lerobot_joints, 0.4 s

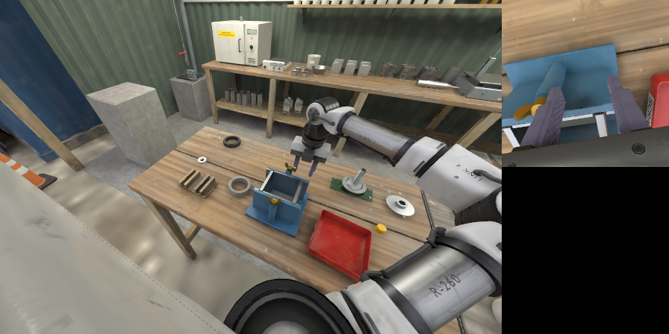R joints 47 107 -86 107 -72 89 57, 708 71 133, -1 1 -100, 6 -100 -1, 45. Torso joints 615. Base. Camera 243 38 561, 64 34 -69, 47 -88 0
{"j1.pos": 46.9, "j2.pos": 106.6, "j3.pos": -85.7, "j4.pos": 106.7, "j5.pos": -72.3, "j6.pos": 88.8, "j7.pos": 57.1, "grip.pos": 41, "t1.pos": 615.2, "forward.pos": 0.0, "left.pos": 0.0, "turn_left.pos": 0.0}

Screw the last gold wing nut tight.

{"j1.pos": 46.7, "j2.pos": 106.1, "j3.pos": -84.0, "j4.pos": 111.3, "j5.pos": -72.3, "j6.pos": 89.3, "j7.pos": 52.0, "grip.pos": 40, "t1.pos": 615.0, "forward.pos": 0.0, "left.pos": 0.0, "turn_left.pos": 0.0}
